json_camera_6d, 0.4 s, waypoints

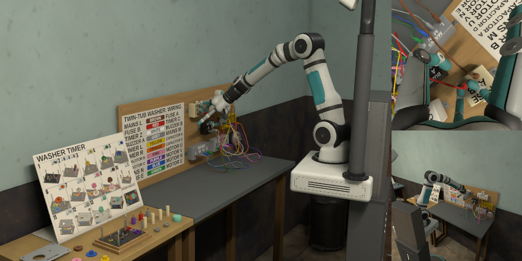R 50 -56 2342, -64 60 47, -51 -80 32, 50, tips 0 -29 133, 113 -36 129, 11 33 133, -13 32 133, -113 -37 129. Base. Camera 721, 0 -97 -22
{"arm": {"position": [0.050, -0.056, 2.342], "rotation": [-0.566, 0.038, -0.823, -0.514, -0.798, 0.316], "gripper": 0.050, "thumb": [0.000, -0.029, 0.133], "index": [0.113, -0.036, 0.129], "middle": [0.011, 0.033, 0.133], "ring": [-0.013, 0.032, 0.133], "little": [-0.113, -0.037, 0.129]}, "base": [0.000, 0.000, 0.000]}

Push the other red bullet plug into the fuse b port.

{"arm": {"position": [0.070, -0.069, 2.329], "rotation": [-0.570, 0.115, -0.813, -0.542, -0.797, 0.268], "gripper": 0.050, "thumb": [0.000, -0.029, 0.133], "index": [0.113, -0.036, 0.129], "middle": [0.005, 0.034, 0.131], "ring": [-0.004, 0.034, 0.132], "little": [-0.112, -0.036, 0.130]}, "base": [0.000, -0.001, 0.000]}
